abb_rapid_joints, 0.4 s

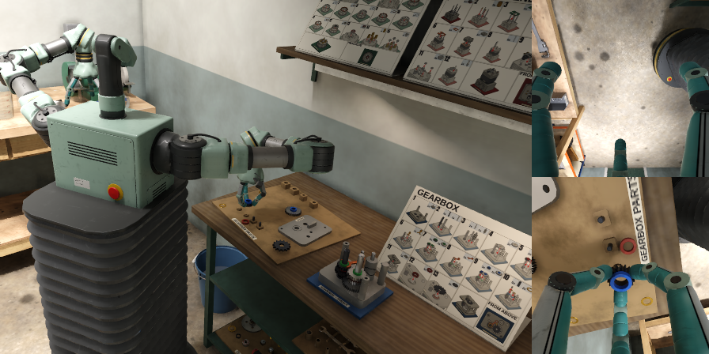R joints 89 60 -100 127 -127 97 119, 386 -272 86, 0 0 -100, -16 99 0, 25, tips 0 -20 146, 18 11 146, -18 11 146. L joints 120 64 -100 88 -130 137 -118, 460 451 320, 0 0 -100, 0 -100 0, 142, tips 0 82 147, 71 -41 147, -71 -41 147. Torso joints 355. Base. Camera -868 -699 842, 86 25 -44, 32 -94 9
T_ROB_R: MoveAbsJ [88.6,59.5,-100.2,127.0,-127.4,97.4,119.2], vmax, fine, tool0;
T_ROB_R: g_MoveTo 25.0;
T_ROB_R: Set_thumb [0.0,-19.8,146.2];
T_ROB_R: Set_index [18.1,10.8,146.0];
T_ROB_R: Set_middle [-17.9,10.5,145.8];
T_ROB_L: MoveAbsJ [119.9,64.1,-99.7,87.7,-129.6,137.5,-117.7], vmax, fine, tool0;
T_ROB_L: g_MoveTo 142.1;
T_ROB_L: Set_thumb [0.0,82.0,146.6];
T_ROB_L: Set_index [71.1,-41.0,146.5];
T_ROB_L: Set_middle [-71.1,-41.0,146.5];
Set_torso [355.3];
Set_base [0.0,0.0,0.0];

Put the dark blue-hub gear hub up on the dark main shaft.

T_ROB_R: MoveAbsJ [96.5,77.9,-102.4,127.1,-124.4,101.9,85.9], vmax, fine, tool0;
T_ROB_R: g_MoveTo 10.4;
T_ROB_R: Set_thumb [0.0,-6.9,140.8];
T_ROB_R: Set_index [3.1,1.2,138.5];
T_ROB_R: Set_middle [-3.0,1.2,138.3];
T_ROB_L: MoveAbsJ [119.9,64.1,-99.7,87.6,-129.6,137.5,-117.7], vmax, fine, tool0;
